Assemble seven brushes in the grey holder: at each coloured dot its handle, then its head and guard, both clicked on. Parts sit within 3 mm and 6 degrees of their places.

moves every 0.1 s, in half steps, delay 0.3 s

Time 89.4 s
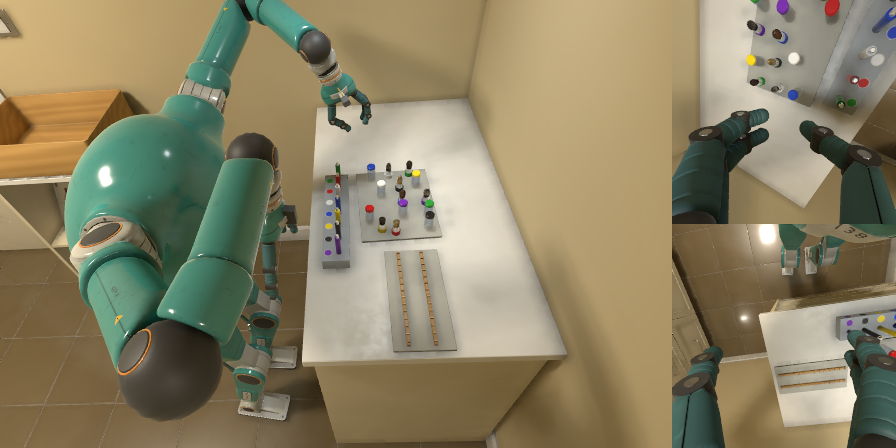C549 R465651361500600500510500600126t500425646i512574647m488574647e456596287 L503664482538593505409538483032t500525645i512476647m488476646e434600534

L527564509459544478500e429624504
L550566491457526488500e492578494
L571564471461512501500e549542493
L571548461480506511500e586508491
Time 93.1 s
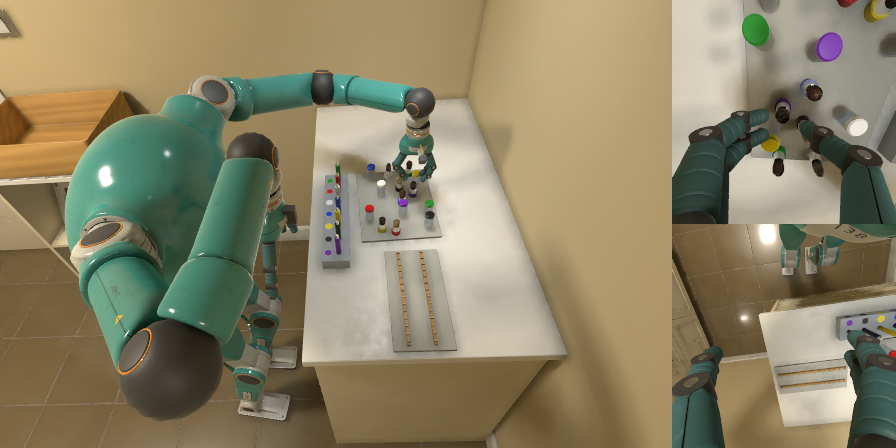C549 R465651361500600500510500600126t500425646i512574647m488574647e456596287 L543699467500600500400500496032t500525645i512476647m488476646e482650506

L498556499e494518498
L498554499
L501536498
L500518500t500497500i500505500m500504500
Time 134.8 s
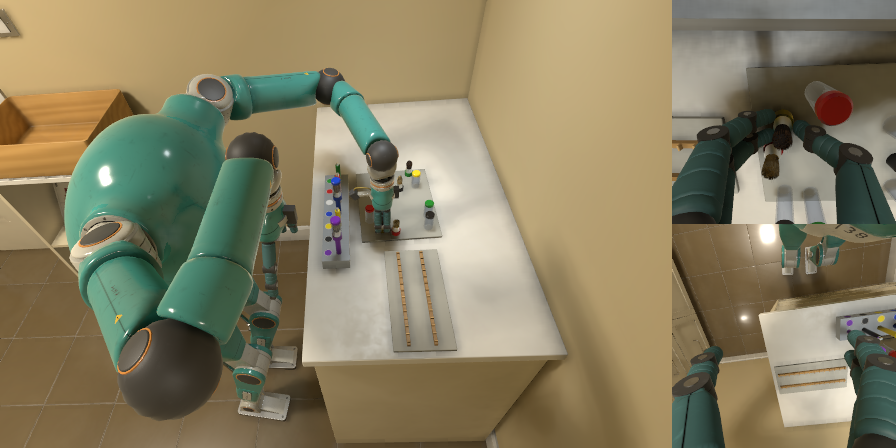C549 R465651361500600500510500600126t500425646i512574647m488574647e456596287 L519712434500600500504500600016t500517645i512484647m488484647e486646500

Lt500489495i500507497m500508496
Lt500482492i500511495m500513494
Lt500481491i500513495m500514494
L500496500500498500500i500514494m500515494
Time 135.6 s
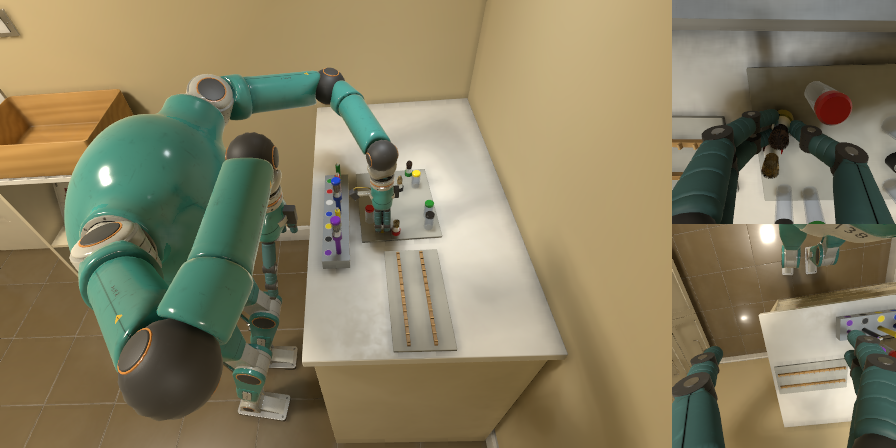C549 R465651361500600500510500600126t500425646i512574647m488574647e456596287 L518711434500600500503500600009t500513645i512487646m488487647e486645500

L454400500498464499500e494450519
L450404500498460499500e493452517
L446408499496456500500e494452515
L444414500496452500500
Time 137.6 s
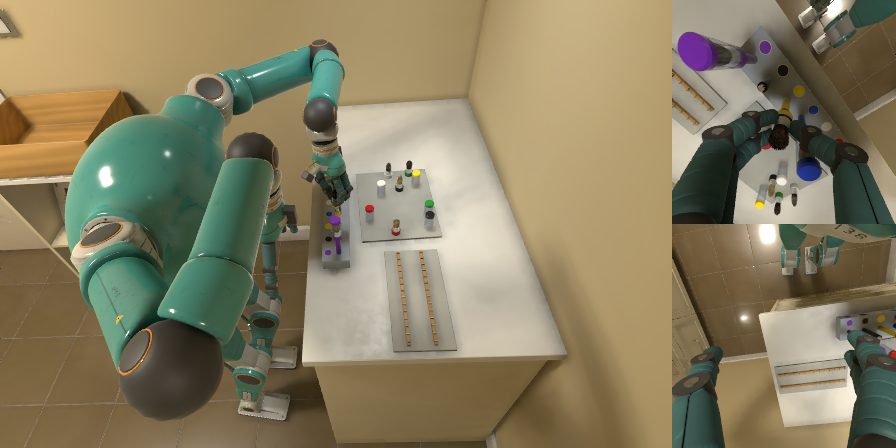C549 R465651361500600500510500600126t500425646i512574647m488574647e456596287 L488684433505600495426507567009t500513645i512487646m488487647e483631509

L500508500
hold
hold
L500514500
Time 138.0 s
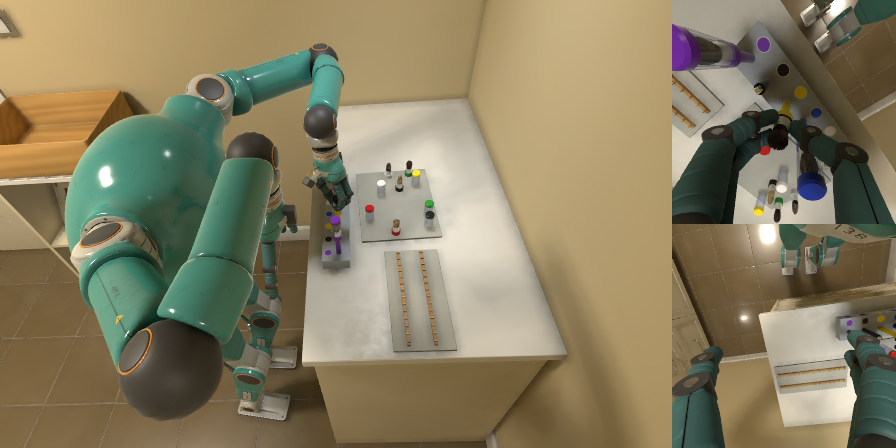C549 R465651361500600500510500600126t500425646i512574647m488574647e456596287 L488688433506600495426508567009t500513644i512487646m488487647e482633509

L500524500
L499528502t500484493i500516493m500516493
L499530502t500483493i500514494m500515494
hold
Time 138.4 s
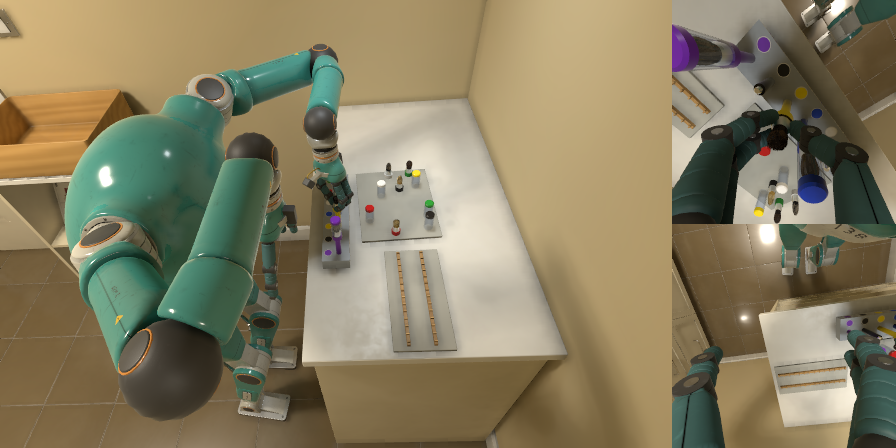C549 R465651361500600500510500600126t500425646i512574647m488574647e456596287 L488689433507600495426508567009t500513644i512487646m488487646e482634509

L499520502
L499508502
L499494502
L499492502
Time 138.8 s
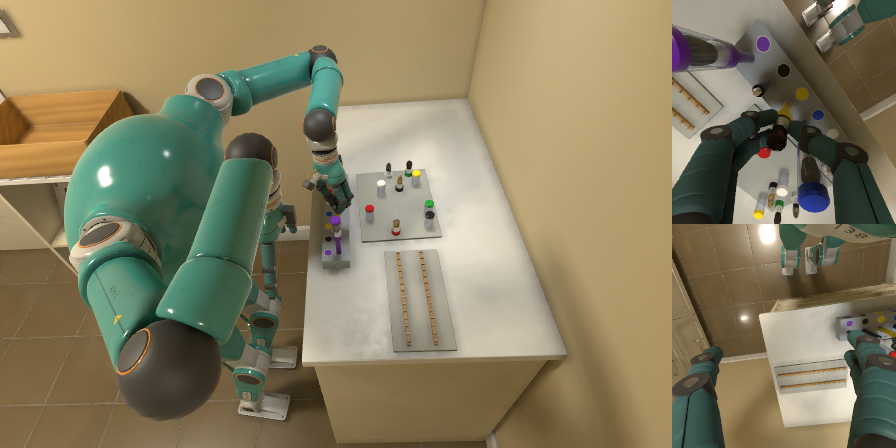C549 R465651361500600500510500600126t500425646i512574647m488574647e456596287 L488690433507600495426509567009t500512644i512486646m488486646e482635510

L500494500
hold
hold
hold
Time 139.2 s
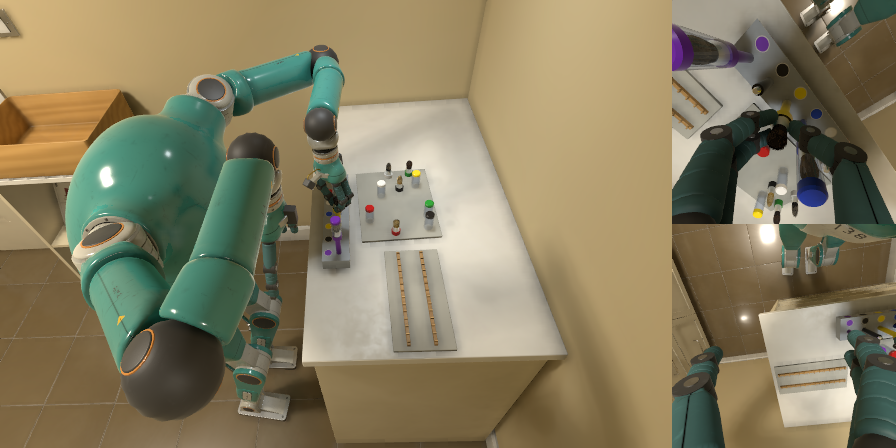C549 R466651361500600500510500600126t500425646i512574647m488574647e456596287 L488689433506600495426508567009t500512644i512486646m488486647e482634510

hold
hold
hold
hold
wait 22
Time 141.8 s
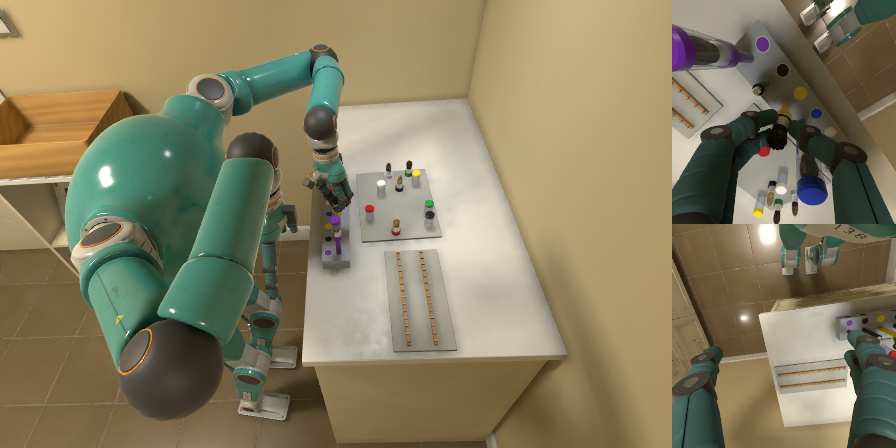C549 R465651361500600500510500600126t500425646i512574647m488574647e456596287 L488689433506600495426508567009t500512644i512486647m488486647e482634509

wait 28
Lt500485493i500512496m500514495
Lt500494497i500505498m500506498
Lt500501500i500499500m500499500
Lt500502500i500498500m500498500
Lt500503500i500497500m500497500
Lt500504500i500496500m500497500
Lt500509500i500491499m500492499
Lt500508501i500493500
Lt500506501m500495500
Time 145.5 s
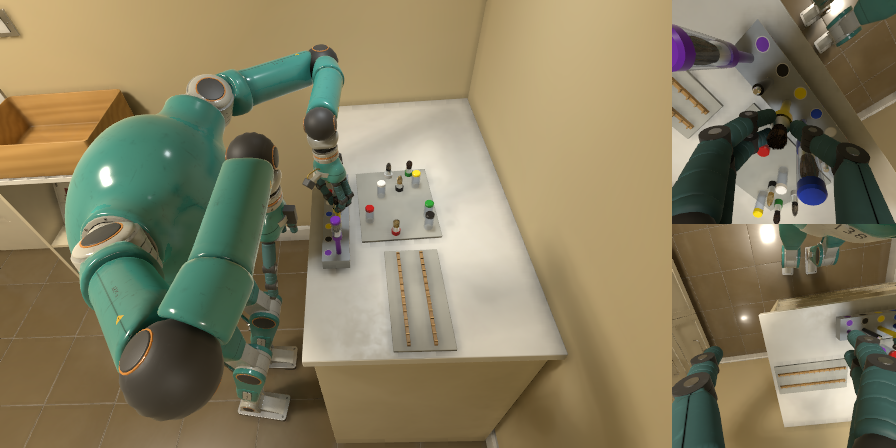C549 R465651361500600500510500600126t500425646i512574647m488574647e456596287 L488689433506600495426508567014t500515645i512484647m488483647e482634509

hold
Lt500502500
hold
hold
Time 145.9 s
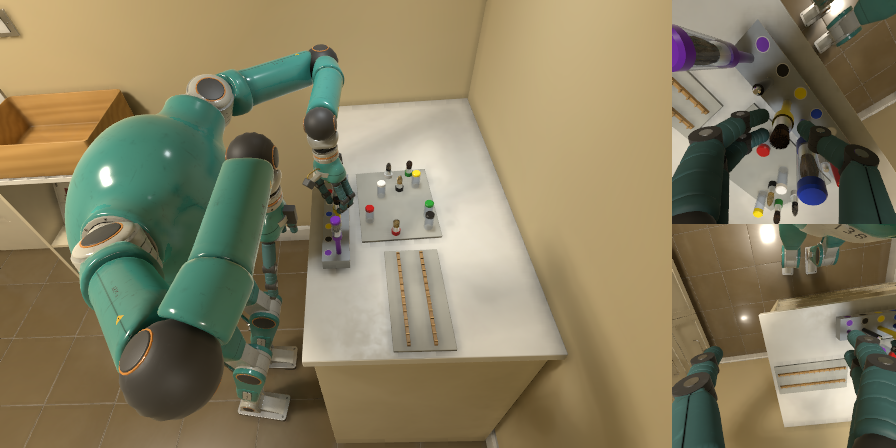C549 R465651361500600500510500600126t500425646i512574647m488574647e456596287 L488689433506600495426508567030t500524645i512476647m488476647e482634509

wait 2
L500478500
L500450500
L502418501
L503398503e499436497
L524420519502502501500e489448511
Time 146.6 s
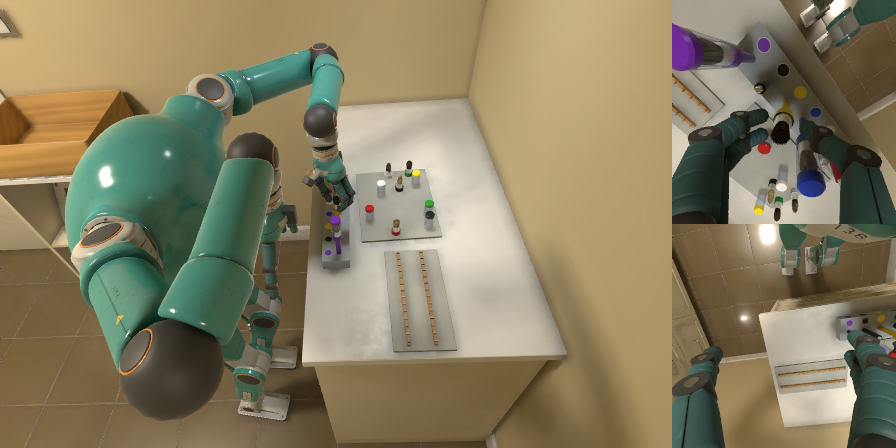C549 R466651361500600500510500600126t500425646i512574647m488574647e456596287 L488686433506600495426508567032t500525645i512476647m488476647e482633509

L553462540503502503500
L576506556503502503500
L588528564501504503500
L591542567503504503500
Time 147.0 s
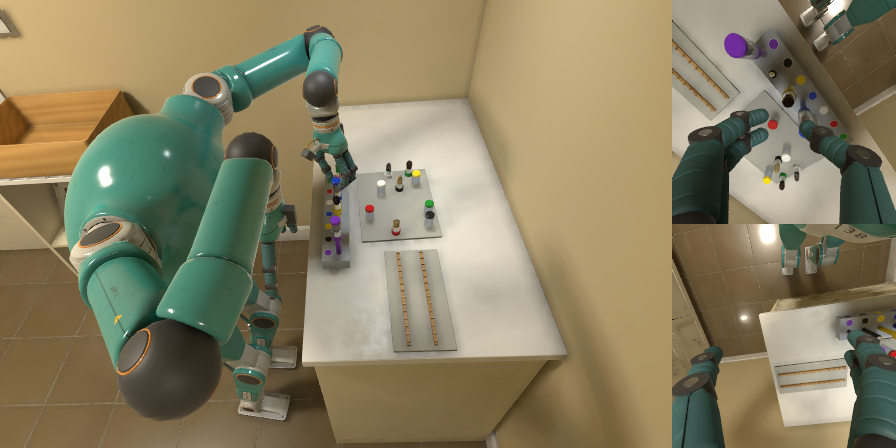C549 R465651361500600500510500600126t500425646i512574647m488574647e456596287 L492668436506600495427508568032t500525645i512476647m488476647e482622510

L589546566504504502500
L587548565504504502500
L587550565502504501500
L586552563502504501500
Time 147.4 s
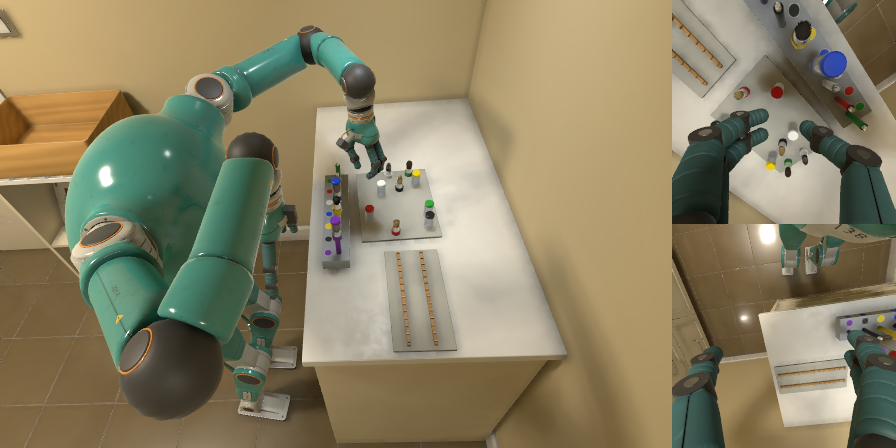C549 R465651361500600500510500600126t500425646i512574647m488574647e456596287 L510674450503600497428504570032t500525645i512476647m488476647e476624517

L586554563504504502500
L585554560504504500500
L583554559504504500500
L567548548502504501500
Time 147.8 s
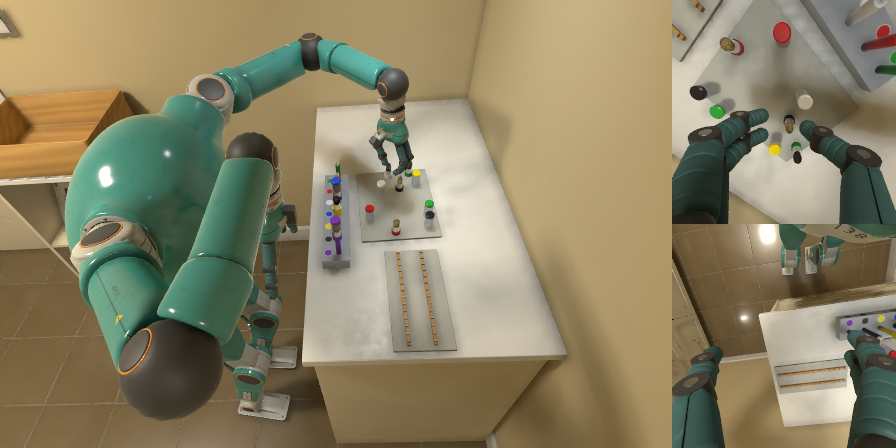C549 R465651361500600500510500600126t500425646i512574647m488574647e456596287 L527684462501600497430503571032t500525645i512476647m488476647e476629517

L547538533
L523522516503502499500
hold
L501500498
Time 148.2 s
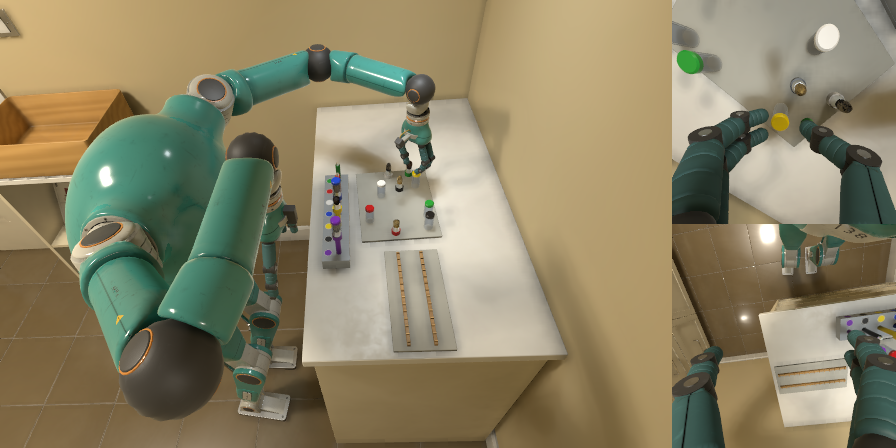C549 R466651361500600500510500600126t500425646i512574647m488574647e456596287 L543695475499600499432500573032t500525645i512476647m488476647e480635512

hold
hold
L501510498498500499500e500498500
L500522496
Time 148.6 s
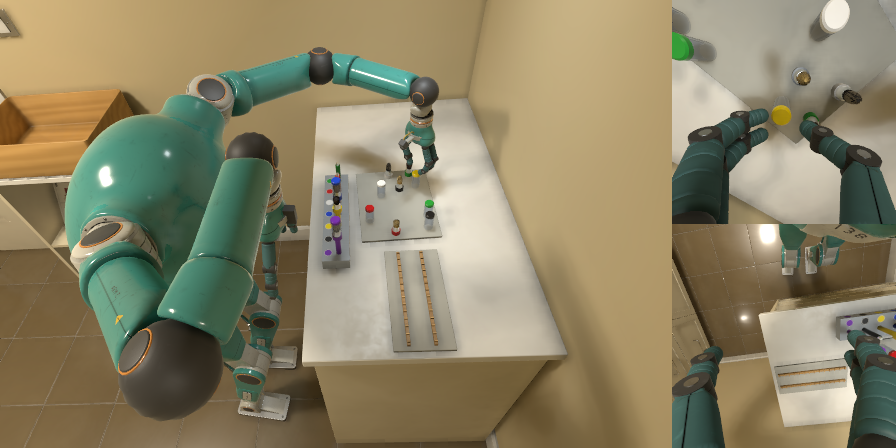C549 R465651361500600500510500600126t500425646i512574647m488574647e456596287 L546698477500600500433500574032t500525645i512476647m488476647e481636511

L500528496
L499532497
L500524500
L500514500t500498500i500503500m500503500
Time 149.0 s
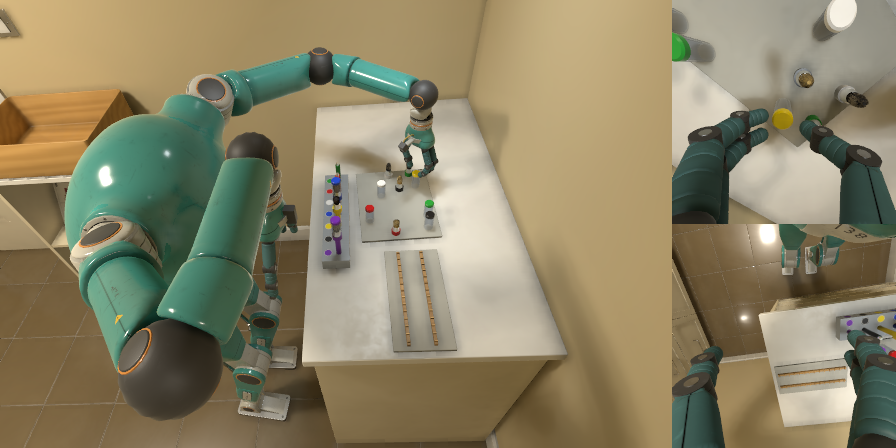C549 R465651361500600500510500600126t500425646i512574647m488574647e456596287 L546701477500600500433500574032t500525645i512476647m488476647e481636511

Lt500489500i500511500m500512500
Lt500496499i500504499m500504499
L500500500t500499500i500502500m500502500
Lt500501500i500505500m500501500
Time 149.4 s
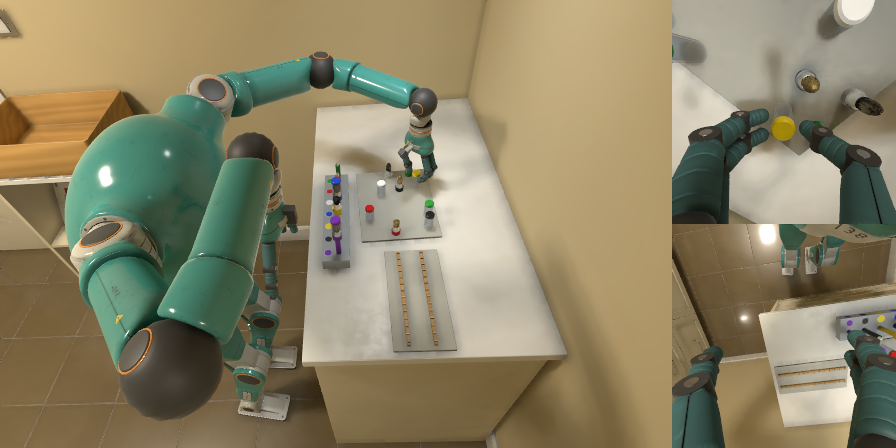C549 R465651361500600500510500600126t500425646i512574647m488574647e456596287 L546705477500600500432500574030t500524645i512477647m488477647e481639510

Lt500501500i500504500m500501500
Li500505500m500501500
Lt500493498i500505498m500506498
Lt500485495i500509496m500511496
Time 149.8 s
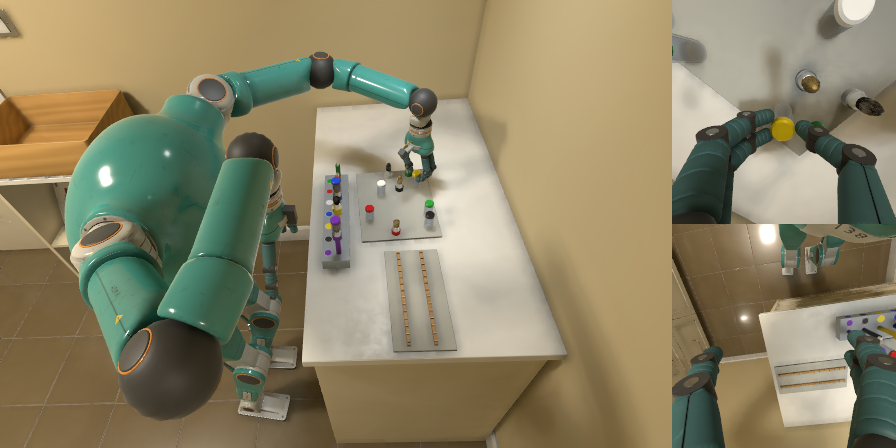C549 R465651361500600500510500600126t500425646i512574647m488574647e456596287 L546705477500600500433500574021t500520645i512483647m488482647e481639510

Lt500487496m500509497
L500498500t500487495i500509496m500510496
L500476500t500485494i500511496m500512496
L498448499t500484493i500512495m500513495
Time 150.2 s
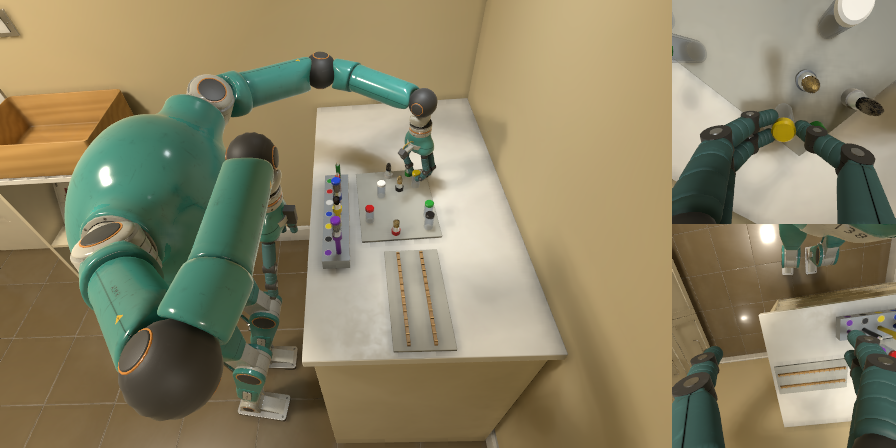C549 R465651361500600500510500600126t500425646i512574647m488574647e456596287 L546705477500600500433500574016t500518645i512486646m488484646e481639510

L480424485501500498500t500483493i500513495m500514495
L455412468499500497500
L435414453t500482493i500514495
L421424445t500480491i500516494m500516494e482460521
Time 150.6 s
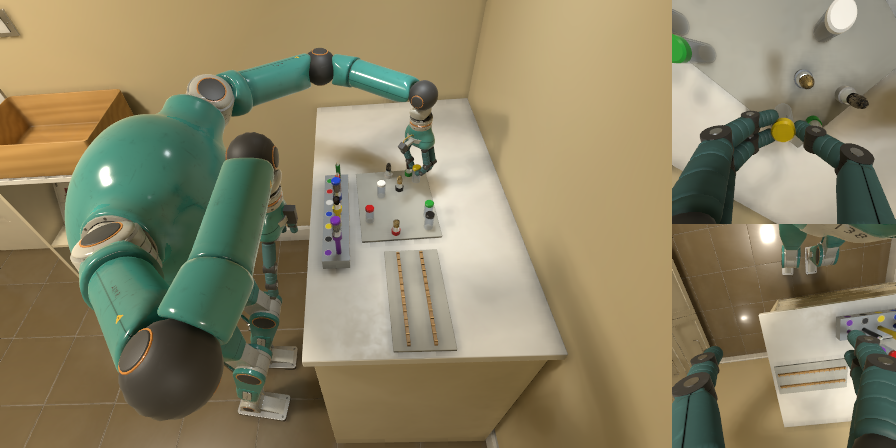C549 R466651361500600500510500600126t500425646i512574647m488574647e456596287 L546698476500600500433500574015t500518645i512486646m488485646e481637511

L416434438498500499500t500477489i500517492m500518492e485462515
L414438437i500518492m500519492
L410442436497500501500
L409448433497500501500t500477488m500519492
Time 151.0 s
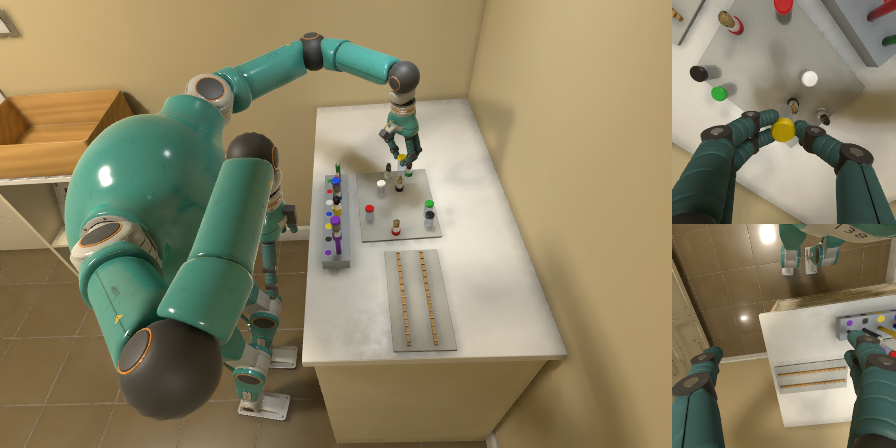C549 R465651361500600500510500600126t500425646i512574647m488574647e456596287 L534682467502600499433502574014t500517645i512487646m488485646e477628516

L409452433496498500500
L405458431
L402470428498500499500
L404482429
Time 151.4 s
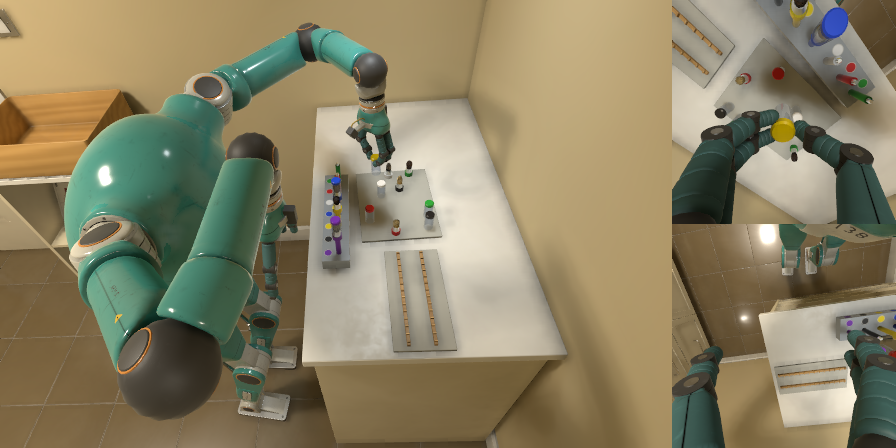C549 R465651361500600500510500600126t500425646i512574647m488574647e456596287 L512668451503600498433504574014t500517644i512487646m488485646e476623517

L426504445497500501500e527494468
L456526466
L480526485497500501500t500478490
Lt500484494i500513495m500514495
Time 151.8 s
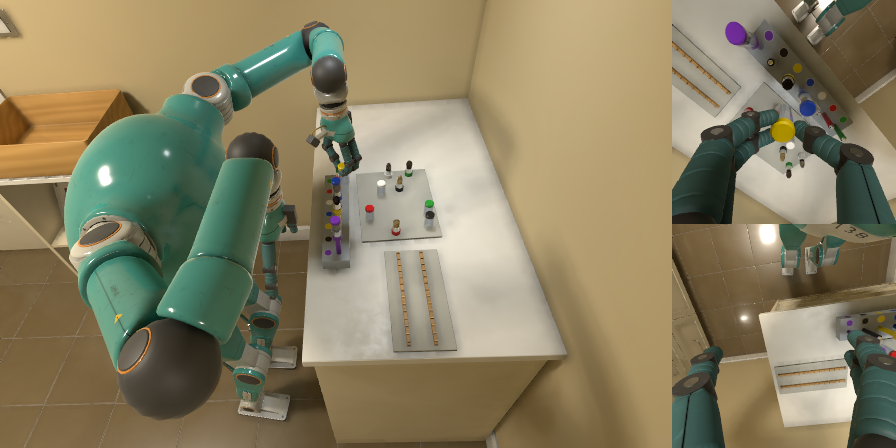C549 R465651361500600500510500600126t500425646i512574647m488574647e456596287 L492663436505600497433505574014t500517644i512487646m488485646e481619511

Li500512495
hold
Lt500483493
L502504496505500504500
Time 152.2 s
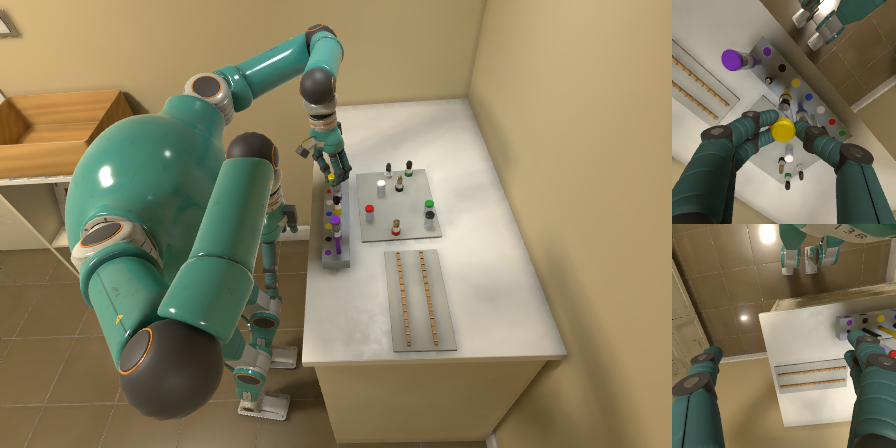C549 R465650361500600500510500600126t500425646i512574647m488574647e456596287 L488666433504600496432506574014t500517645i512487646m488485646e483620508

L502506494512500507500
L502508494511500505500
L502508496
L500522500
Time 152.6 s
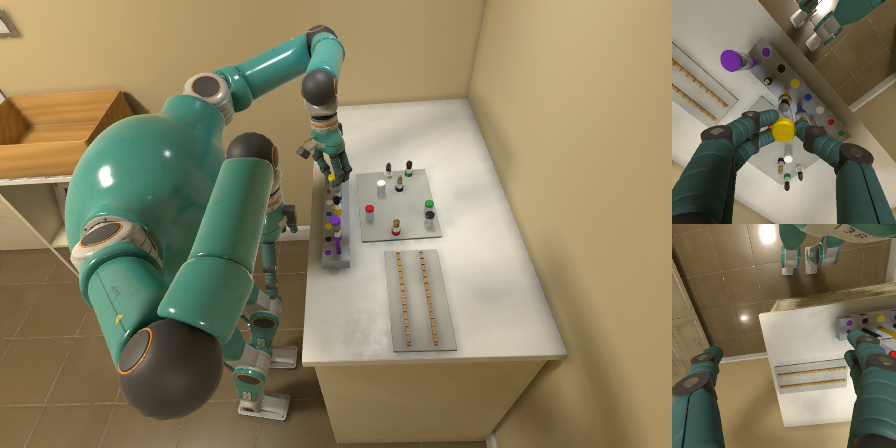C549 R465651361500600500510500600126t500425646i512574647m488574647e456596287 L488667433502600498432503574014t500518645i512487646m488485646e484621507

L497538501
L499546502
L500546500
L501542498
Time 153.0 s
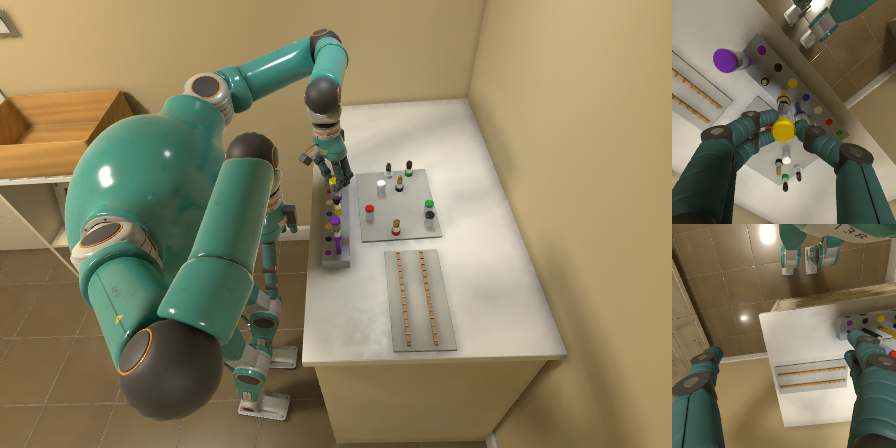C549 R465651361500600500510500600126t500425646i512574647m488574647e456596287 L488671432501600502432499574014t500518645i512487646m488485646e486622504

L500534500
L500524500
L497522501t500481491i500513495m500515494
L499520502501500503500t500479490i500516494m500517493
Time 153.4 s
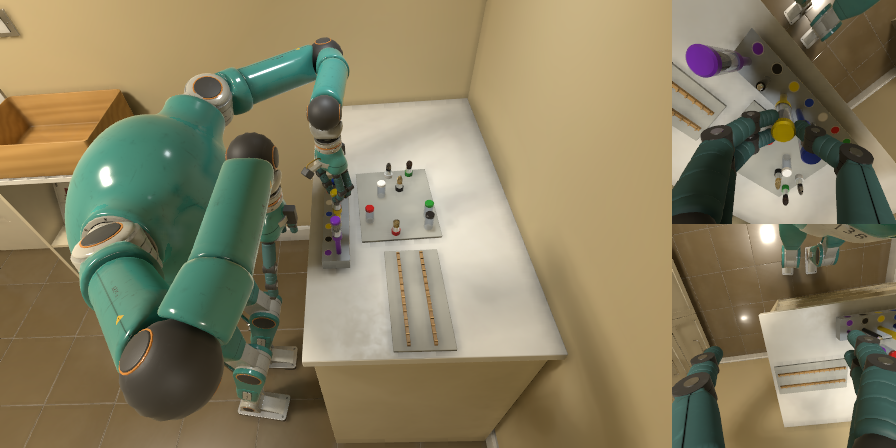C549 R465651361500600500510500600126t500425646i512574647m488574647e456596287 L488680432501600502432499574014t500517645i512487646m488485646e486628505

Lt500476488i500517492m500519492
L498506504t500477489i500517493
L498490504
L499488502
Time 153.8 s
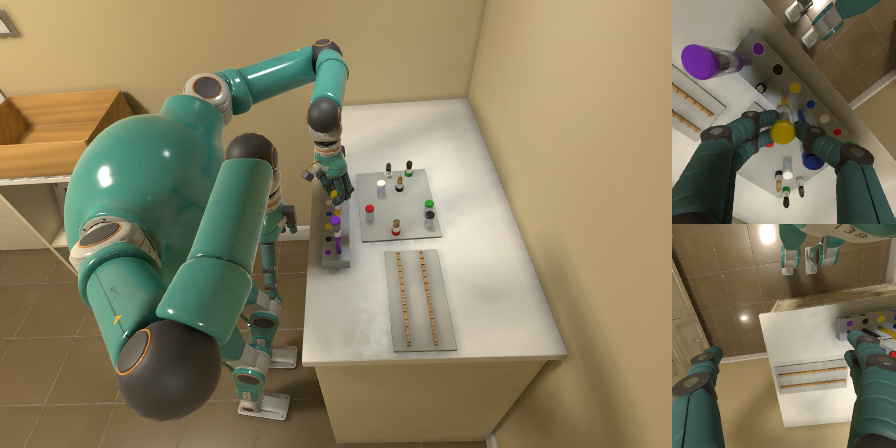C549 R465651361500600500510500600126t500425646i512574647m488574647e456596287 L489681432501600502432500574013t500517644i512487645m488485645e486629505

Lt500478490m500518493
Lt500484493i500512495m500513495
hold
Lt500486494i500510496m500511496
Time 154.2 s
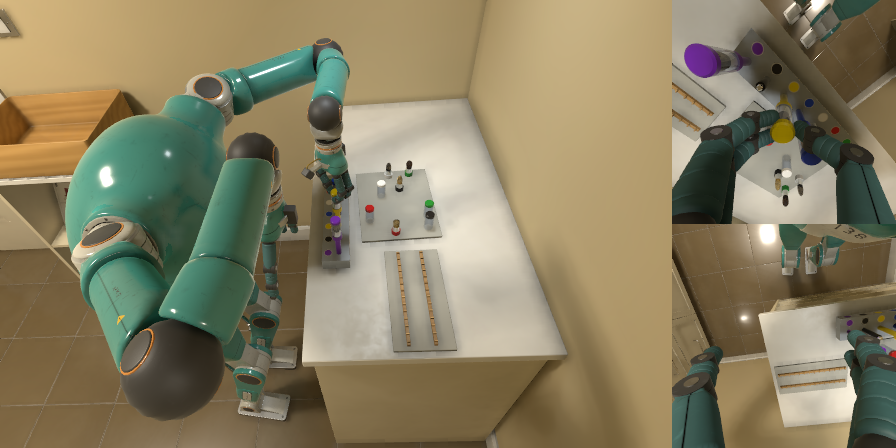C549 R466651361500600500510500600126t500425646i512574647m488574647e456596287 L488679432500600502432499574013t500517644i512487645m488485646e486628505

L500502500t500494498i500504499m500505499
L500506500t500501500i500499500m500499500
Lt500501500i500498500m500498500
Lt500502500i500497500m500497500
Lt500503500i500496500m500496500
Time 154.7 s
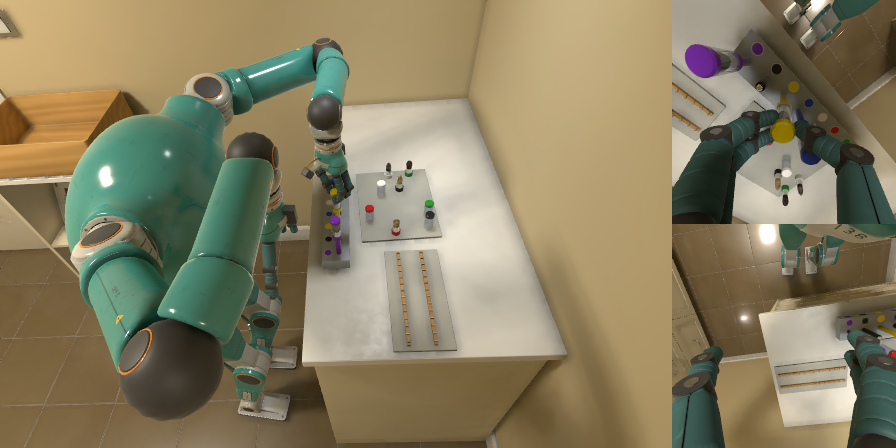C549 R465651361500600500510500600126t500425646i512574647m488574647e456596287 L488679432500600502432499574015t500518645i512486646m488485646e486628505

L500498500t500506500i500492500m500494500
L500476500
L503450503t500502500
L524448521500494500500t500501501i500497501
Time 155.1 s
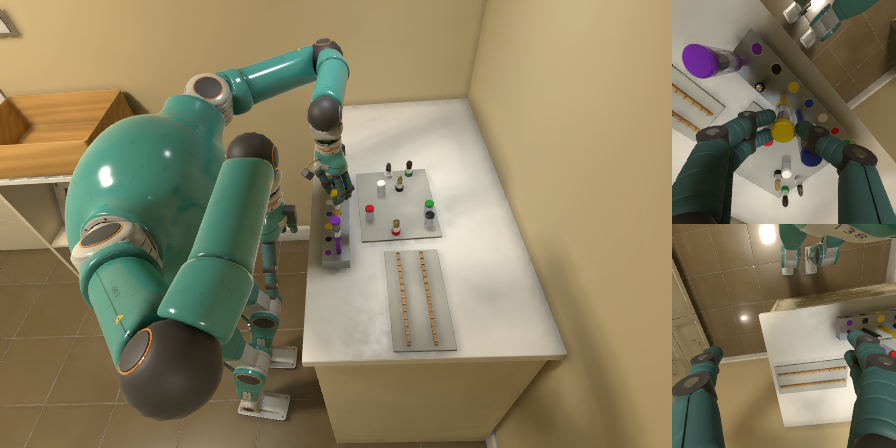C549 R465651361500600500510500600126t500425646i512574647m488574647e456596287 L488680432500600502432499574021t500520645i512483646m488481646e486628505

L549464543500486500500
L571494563500480500500
L582524574497478501500
L586544578498478499500
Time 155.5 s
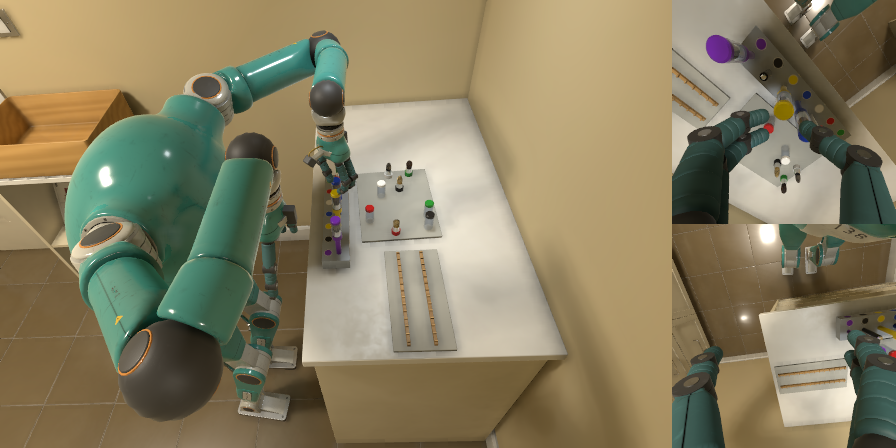C549 R465651361500600500510500600126t500425646i512574647m488574647e456596287 L492671435500600502430499572031t500525645i512476646m488477646e485624506

L587550576500476500500
L585556575500476500500
L583558575501478498500e486516513
L582564572499478497500e493518506
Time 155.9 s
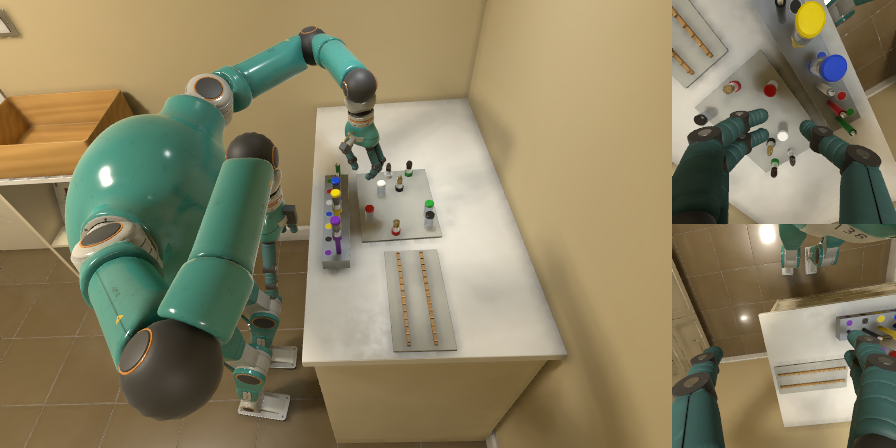C549 R465651361500600500510500600126t500425646i512574647m488574647e456596287 L509676451500600501419499559032t500525646i512476647m488477646e477625516

L578568568499480497500
L559568551500484500500
L537552531501490498500
L517532512
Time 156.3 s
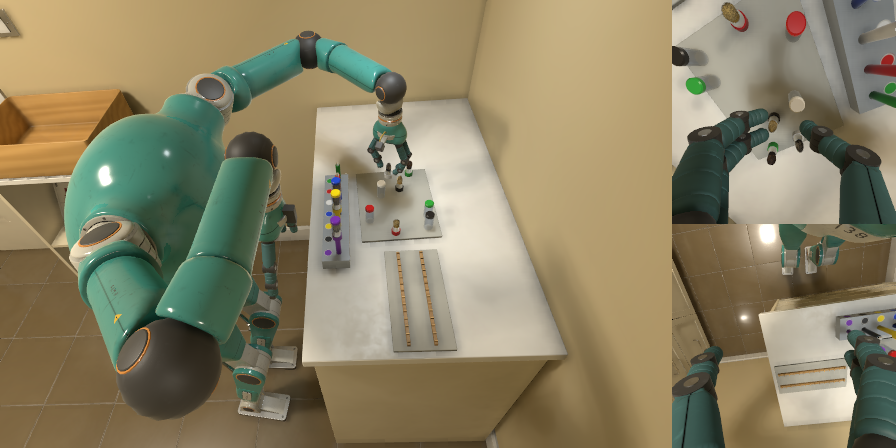C549 R465651361500600500510500600126t500425646i512574647m488574647e456596287 L527689467500600500410500544032t500525646i512476647m488477646e474628519

hold
hold
L498500499
L500502500
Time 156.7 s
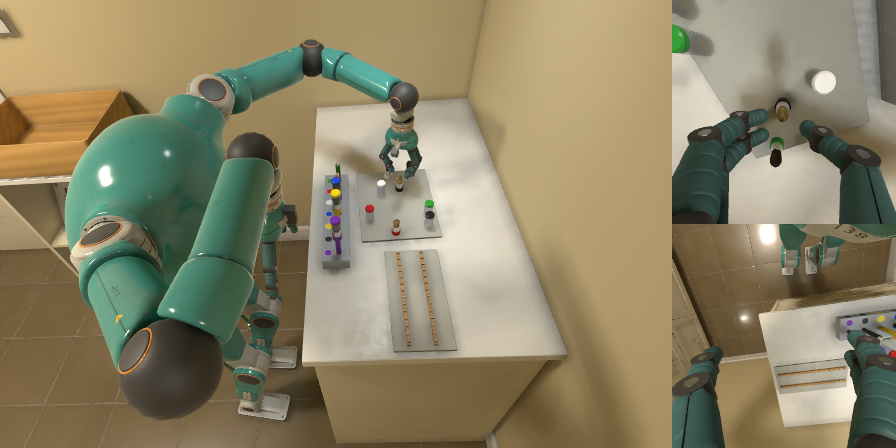C549 R465651361500600500510500600126t500425646i512574647m488574647e456596287 L534699474500600500408500539032t500525646i512476647m488477646e475634518

L498520499500498500500
L498542499
L498554499
L501554498
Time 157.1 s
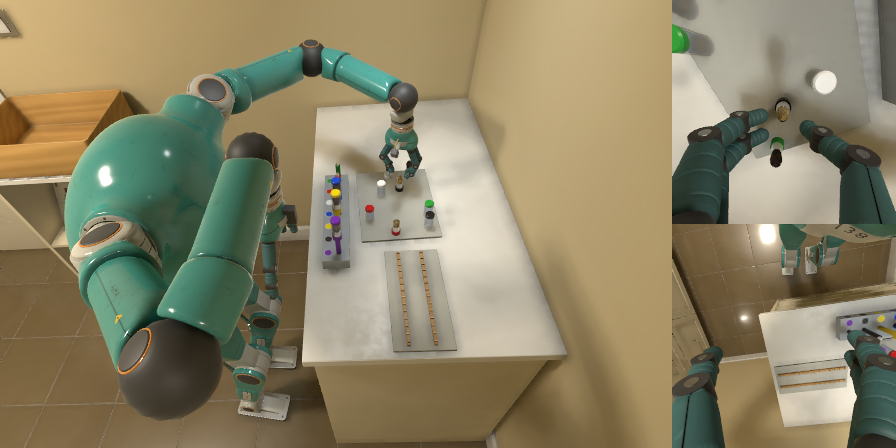C549 R465651361500600500510500600126t500425646i512574647m488574647e456596287 L534699474500600500408500539032t500525646i512476647m488477646e475634518

L501540498
L500520500t500497500i500503500m500502500
L500506500t500494500i500505500m500504500
Li500505500
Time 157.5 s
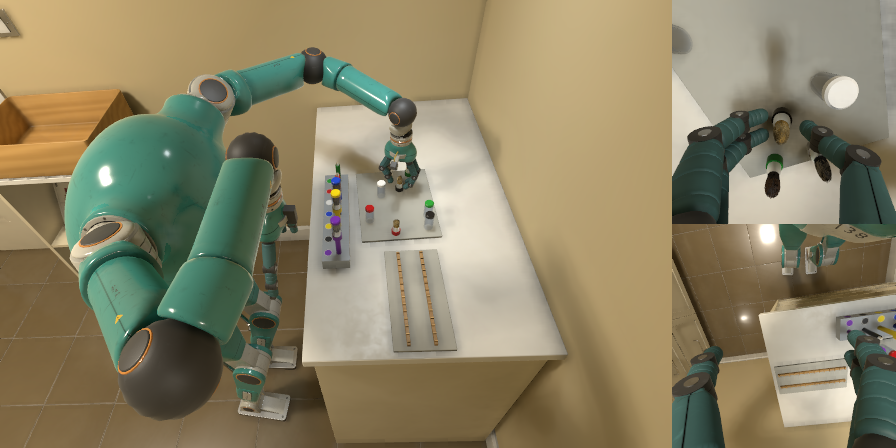C549 R465651361500600500510500600126t500425646i512574647m488574647e456596287 L534709474500600500408500538032t500525646i512476647m488477646e475639517

Lt500494500i500505500m500504500
Lt500494500i500505500m500504500
Lt500494500i500505500m500504500
Lt500494500i500505500m500504501
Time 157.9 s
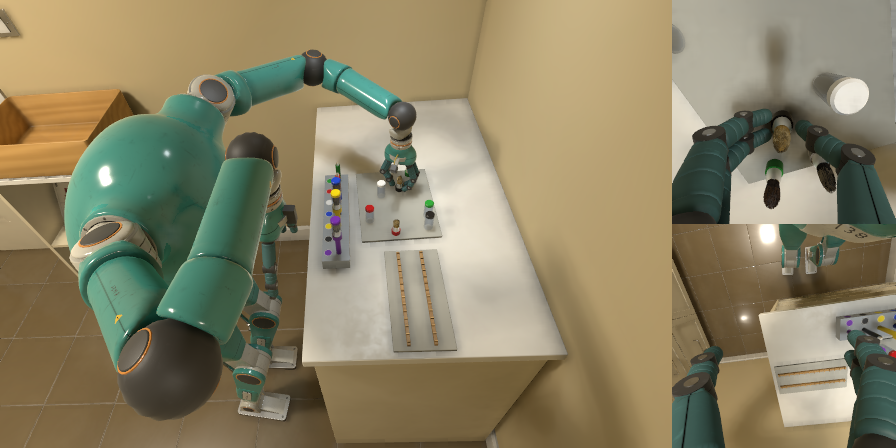C549 R465651361500600500510500600126t500425646i512574647m488574647e456596287 L534712474500600500408500538023t500520646i512480647m488480646e475640516

Li500505500m500504501
Lt500498500i500501500m500501500
Lt500493497i500505498m500505498
Lt500485493i500510496m500510496
Lt500480489i500515493m500515493
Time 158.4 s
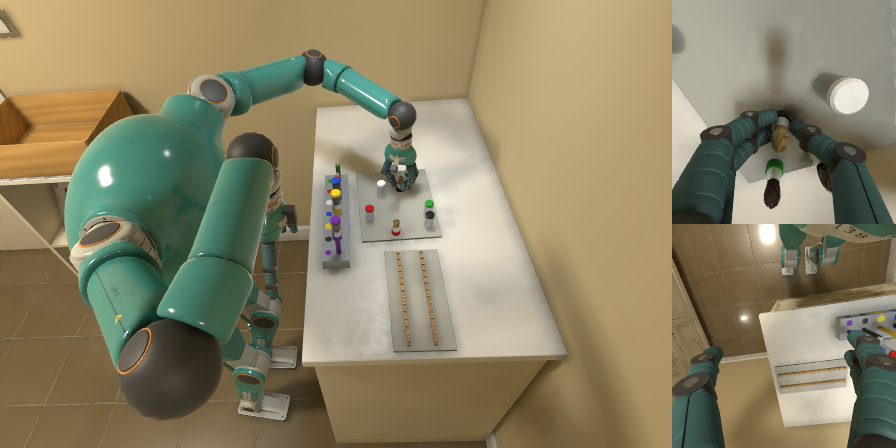C549 R465651361500600500510500600126t500425646i512574647m488574647e456596287 L534711474500600500408500538012t500514646i512485647m488484648e475640517

hold
L498478499t500482491i500516494m500516494
L496450498
L491420490t500483492
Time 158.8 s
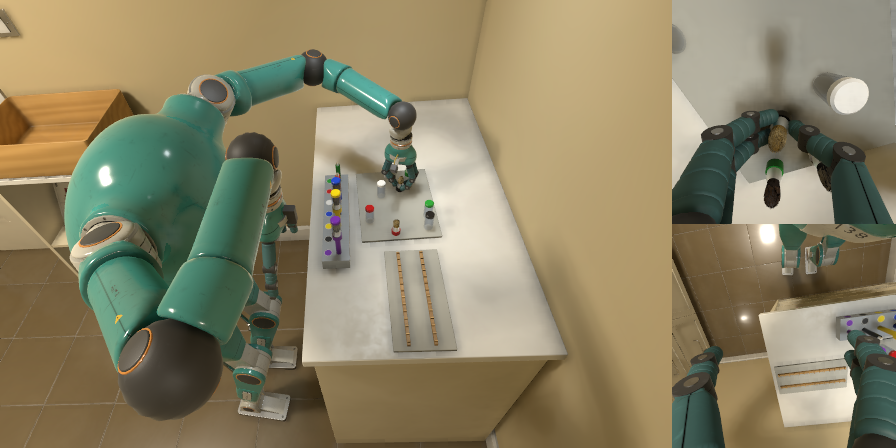C549 R465651361500600500510500600126t500425646i512574647m488574647e456596287 L534712474500600500408500538009t500511645i512486647m488484647e475640517

L481400479e497450507
L471392466498500499500e498446506
L462396458
L452406449500500500500
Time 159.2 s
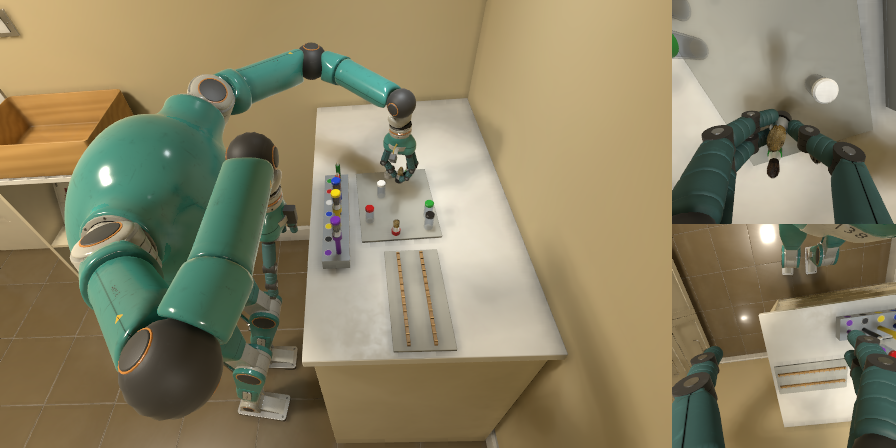C549 R465651361500600500510500600126t500425646i512574647m488574647e456596287 L532699472500600500408500538009t500511645i512486647m488484647e475636518

L446410442
L443418435499500497500
L440426431
L434434426498500499500
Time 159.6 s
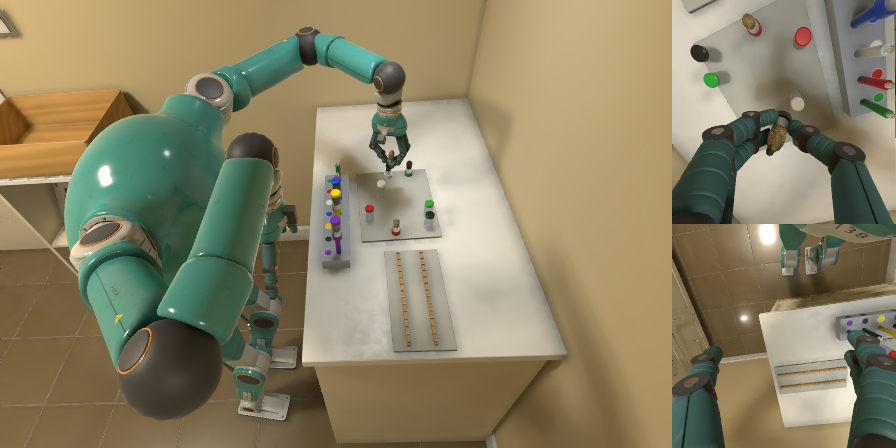C549 R465651361500600500510500600126t500425646i512574647m488574647e456596287 L523677462502600500408502538009t500511645i512486647m488484647e475626518

L431444423498500499500
L426460419498500499500e531474457
L423476415498500499500
L426510419498500499500
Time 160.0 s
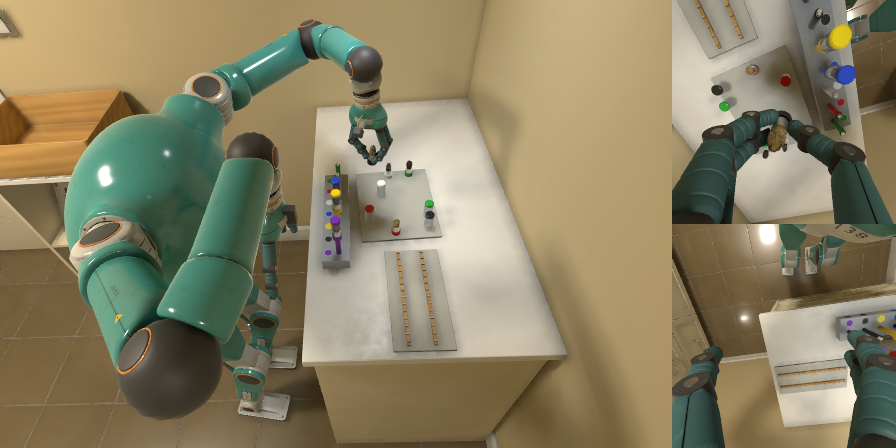C549 R465651361500600500510500600126t500425646i512574647m488574647e456596287 L510662446503600499408504538009t500511645i512486647m488484647e478620514

L432544425498500499500
L448578443498500499500
L465598464
L482590481
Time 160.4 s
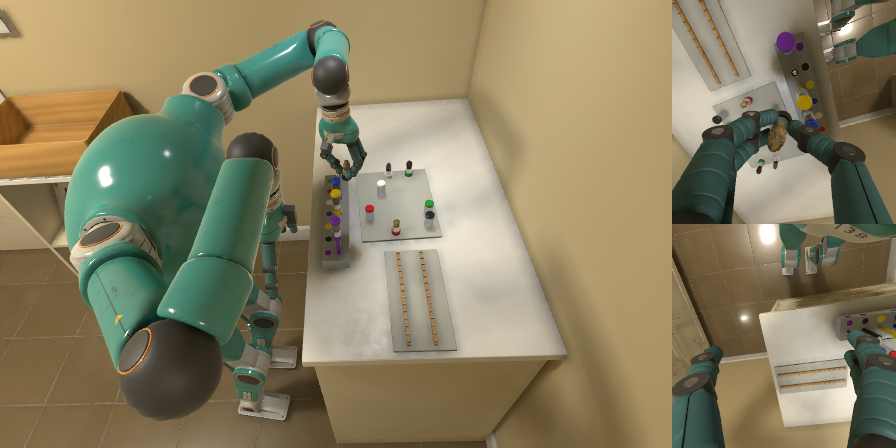C549 R465651361500600500510500600126t500425646i512574647m488574647e456596287 L494660429505600499408505538009t500511645i512486647m488484647e486616503

L492566492498500499500
L497538497
hold
hold
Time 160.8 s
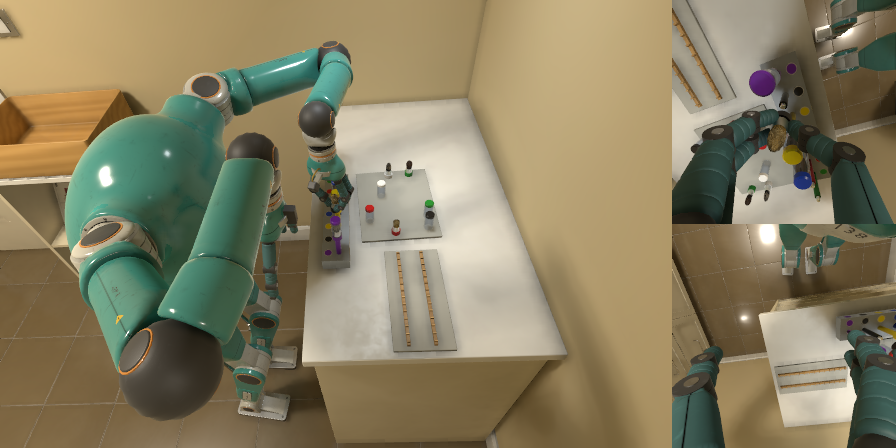C549 R466651361500600500510500600126t500425646i512574647m488574647e456596287 L488677422505600498408506538009t500511645i512486647m488484647e491626496

hold
L502508501496500498500
L504518502494500498500t500483493i500516493m500516493
L504522502497500497500
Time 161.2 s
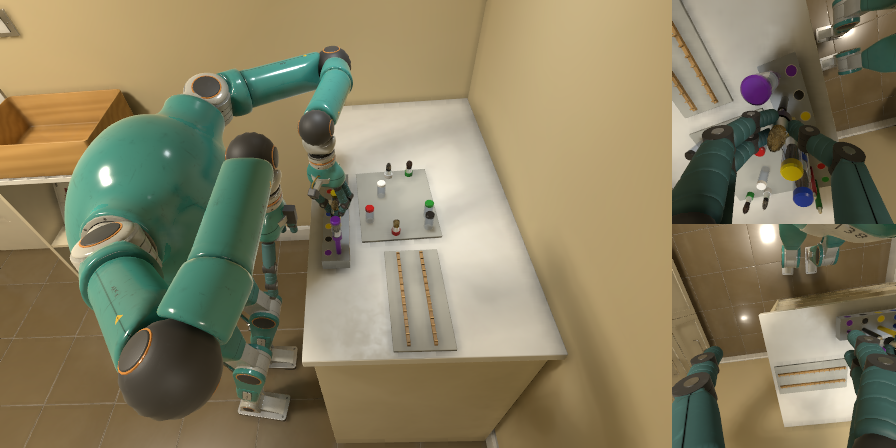C549 R465651361500600500510500600126t500425646i512574647m488574647e456596287 L487682421506600498408506538009t500511645i512486647m488484647e491629496

L502520501
L500518500
L498518499
L498514499
